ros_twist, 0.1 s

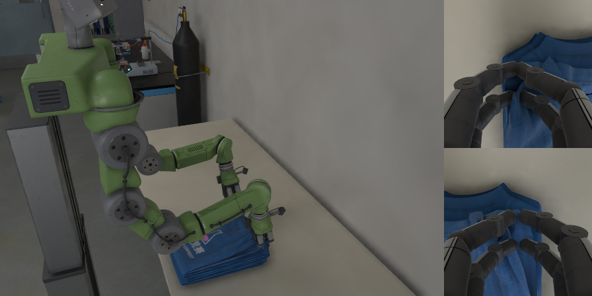R 520 -99 107, 20 22 -96, 0 -98 -22, 2, tips 18 -9 147, 18 8 146, -18 9 146, -18 -8 147. L 517 153 88, 10 -34 -94, 0 -94 34, 0, tips 18 3 146, 18 -6 147, -18 -9 146, -18 8 145. Base. Camera 50 -985 982, 30 84 -46, 94 -34 0

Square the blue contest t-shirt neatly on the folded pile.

right_twist: {linear: {x: 0.008, y: 0.024, z: 0.028}, angular: {x: -0.14, y: 0.08, z: -0.01}}
right_gripper: {position: 0.011}
right_thumb: {thumb_x: 0.000, thumb_y: -0.023, thumb_z: 0.001}
right_index: {index_x: 0.000, index_y: 0.024, index_z: -0.001}
right_middle: {middle_x: 0.000, middle_y: 0.022, middle_z: -0.002}
right_ring: {ring_x: 0.000, ring_y: -0.024, ring_z: -0.002}
left_twist: {linear: {x: 0.000, y: 0.000, z: 0.000}, angular: {x: 0.00, y: 0.00, z: 0.00}}
left_gripper: {position: 0.000}
left_thumb: {thumb_x: 0.000, thumb_y: 0.000, thumb_z: 0.000}
left_index: {index_x: 0.000, index_y: 0.000, index_z: 0.000}
left_middle: {middle_x: 0.000, middle_y: 0.000, middle_z: 0.000}
left_ring: {ring_x: 0.000, ring_y: 0.000, ring_z: 0.000}
cmd_vel: {linear: {x: 0.000, y: 0.000}, angular: {z: 0.00}}
